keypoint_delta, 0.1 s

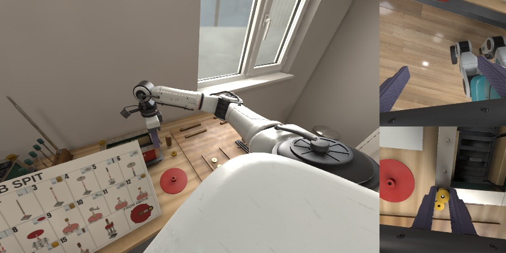R -161 434 431, 0 100 0, -41 0 91, 23. L -312 196 -197, 0 100 0, 61 0 79, 128. Base. Head -52 38. Camera 561, 0 61 79, 100 0 0

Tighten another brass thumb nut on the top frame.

R500500500481500519520500480 L500500500 B500500500
